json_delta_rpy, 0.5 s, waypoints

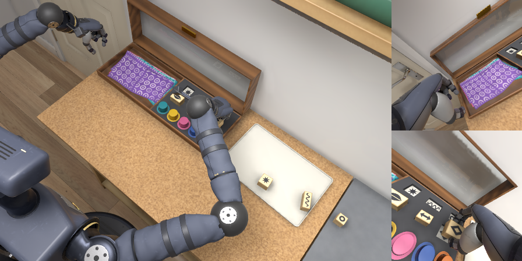R 625 -200 79, 0 -1 -100, 99 -11 0, 31, tips 15 24 124, 24 69 126, 6 70 125, -10 42 56, -22 42 51. L 589 273 168, -1 -9 -100, -100 9 0, 19, tips 15 -23 124, 15 -70 126, 6 -43 74, -10 -41 66, -21 -39 60. Base. Camera 55 -492 1081, 43 27 -86, 57 -82 2

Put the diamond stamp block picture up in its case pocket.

{"right": {"position": {"x": 0.1, "y": -0.8, "z": -12.2}, "rotation": {"roll": 0.1, "pitch": 0.0, "yaw": 0.0}, "grip": 0.17, "thumb": {"thumb_x": 4.0, "thumb_y": 19.0, "thumb_z": -5.0}, "index": {"index_x": -2.0, "index_y": -12.0, "index_z": -3.0}, "middle": {"middle_x": -0.2, "middle_y": -7.8, "middle_z": -2.6}, "ring": {"ring_x": -0.1, "ring_y": 0.6, "ring_z": -0.1}, "little": {"little_x": 0.4, "little_y": 0.0, "little_z": -0.1}}, "left": {"position": {"x": 0.0, "y": 0.1, "z": 0.0}, "grip": 0.19, "thumb": {"thumb_x": -0.1, "thumb_y": -0.7, "thumb_z": 0.1}, "index": {"index_x": -0.2, "index_y": 0.2, "index_z": 0.0}, "middle": {"middle_x": 0.0, "middle_y": -0.2, "middle_z": -0.1}, "ring": {"ring_x": 0.0, "ring_y": 0.0, "ring_z": 0.2}, "little": {"little_x": -0.4, "little_y": 0.3, "little_z": -0.2}}, "base": {"forward": 0.1, "left": 0.0, "turn_left": 0.0}}
